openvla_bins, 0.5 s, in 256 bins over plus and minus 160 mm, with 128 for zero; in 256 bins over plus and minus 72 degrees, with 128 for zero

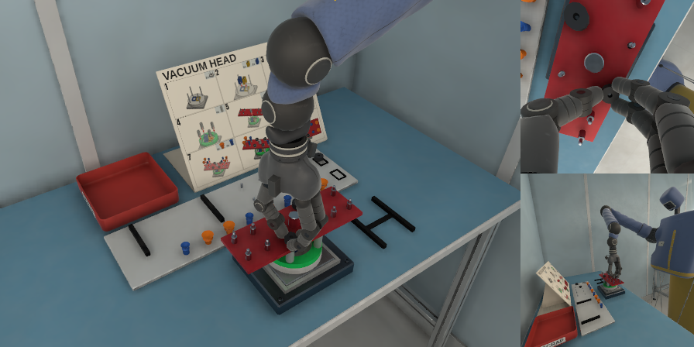R 53 109 844, 5 80 60, 80 33 -50, 10, tips 0 -17 174, 15 15 177, -15 16 177. Base. Camera 755, 0 -78 -63

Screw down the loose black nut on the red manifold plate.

128 127 129 128 150 146 0 128 128 128 128 128 128 128 128 128 128 128 128
